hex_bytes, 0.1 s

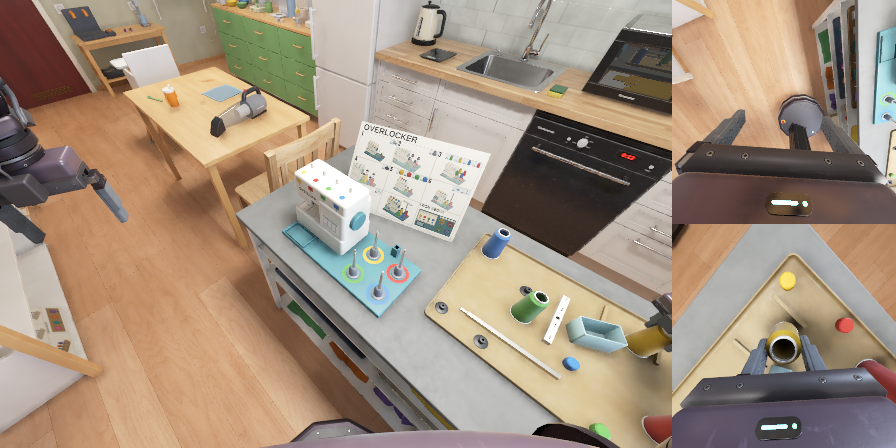R 762 646 221, 25 97 2, 7 0 -100, 45. L -422 332 294, 0 100 -4, 92 1 38, 110. Base. Head -6 48. Camera 730, 0 75 66, 100 0 0

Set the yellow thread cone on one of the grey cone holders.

8297FC76C800800800AEE800800800800800800000800800800800800
